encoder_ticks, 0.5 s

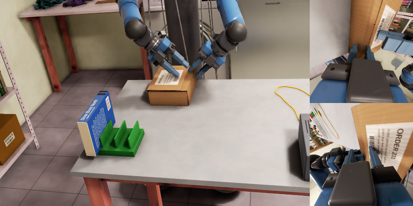R joints -20 5 84 41 -74 16, 446 65 95, 3 68 -74, -4 -73 -68, 45. L joints 10 -1 83 45 -93 -14, 404 110 61, -3 -72 -69, -3 -69 72, 27. Torso joints 817. Base. Camera 1681 292 700, -83 -23 -51, -19 97 -13
1823,2101,3006,2511,1203,2234,45,2156,2033,2993,2560,990,1883,27,817,0,0,2048

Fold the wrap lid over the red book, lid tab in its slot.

1857,2110,3039,2510,1149,2235,86,2189,2059,3001,2549,945,1885,66,816,0,0,2048
